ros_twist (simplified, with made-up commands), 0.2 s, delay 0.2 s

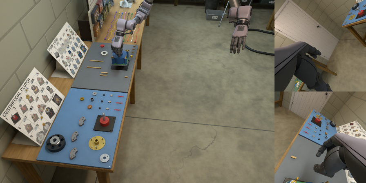R 528 -391 179, 2 0 -100, 100 0 2, 10, tips 14 29 124, 22 64 125, 5 44 74, -11 40 66, -27 37 59. L 522 387 407, 27 20 -94, -95 24 -22, 96, tips 15 12 123, 26 -105 124, 5 -106 125, -16 -106 122, -40 -102 103. Base. Camera 1844 231 1213, -67 -24 -70, -34 94 0

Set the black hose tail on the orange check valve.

right_twist: {linear: {x: 0.000, y: 0.000, z: 0.000}, angular: {x: 0.00, y: 0.00, z: 0.00}}
right_gripper: {position: 0.010}
right_thumb: {thumb_x: 0.000, thumb_y: 0.000, thumb_z: 0.000}
right_index: {index_x: 0.000, index_y: 0.000, index_z: 0.000}
right_middle: {middle_x: 0.000, middle_y: 0.000, middle_z: 0.000}
right_ring: {ring_x: 0.000, ring_y: 0.000, ring_z: 0.000}
right_little: {little_x: 0.000, little_y: 0.000, little_z: 0.000}
left_twist: {linear: {x: 0.000, y: 0.000, z: 0.000}, angular: {x: 0.00, y: 0.00, z: 0.00}}
left_gripper: {position: 0.096}
left_thumb: {thumb_x: 0.000, thumb_y: 0.000, thumb_z: 0.000}
left_index: {index_x: 0.000, index_y: 0.000, index_z: 0.000}
left_middle: {middle_x: 0.000, middle_y: 0.000, middle_z: 0.000}
left_ring: {ring_x: 0.000, ring_y: 0.000, ring_z: 0.000}
left_little: {little_x: 0.000, little_y: 0.000, little_z: 0.000}
cmd_vel: {linear: {x: -0.022, y: -0.028}, angular: {z: 0.06}}
